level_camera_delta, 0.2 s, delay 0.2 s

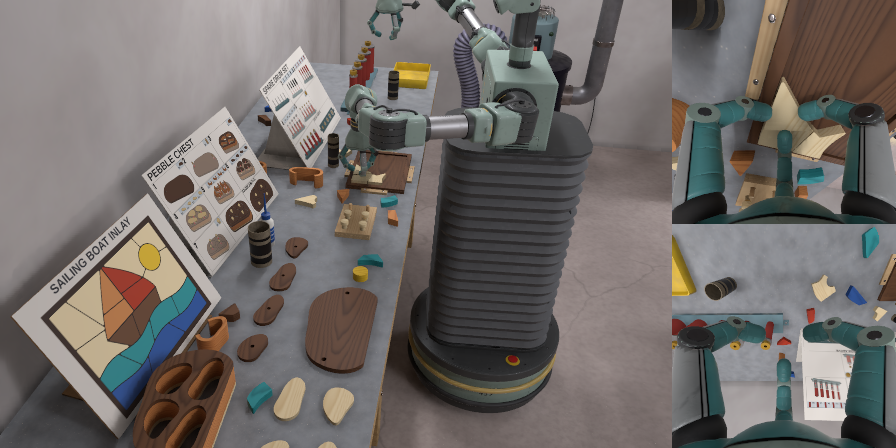R 182 683 2208, 0 100 1, -67 1 -74, 45, tips 0 -30 132, 27 15 133, -27 15 133. L 73 957 1731, 0 100 -1, 77 0 64, 31, tips 0 25 132, 20 -11 133, -20 -10 133. Base. Camera 981, 0 55 83, 100 0 0

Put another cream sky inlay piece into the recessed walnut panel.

R500500500500500500501t500500500i500500500m500499500 L499500500500500500501t500501500i501500500m499500500 B500500500
